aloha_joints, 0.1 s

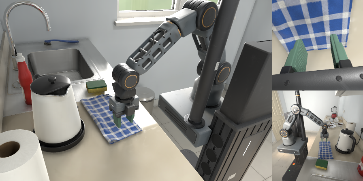R joints -97 30 99 0 52 89, 6 469 50, 0 -1 -100, 14 -99 1, 44. Torso joints 500. Camera -525 713 557, 74 -40 -54, -44 -90 7
[-1.687, 0.517, 1.722, -0.004, 0.908, 1.552, 0.47, 0.500]

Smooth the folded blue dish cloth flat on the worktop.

[-1.706, 0.524, 1.718, -0.004, 0.906, 1.598, 0.47, 0.500]
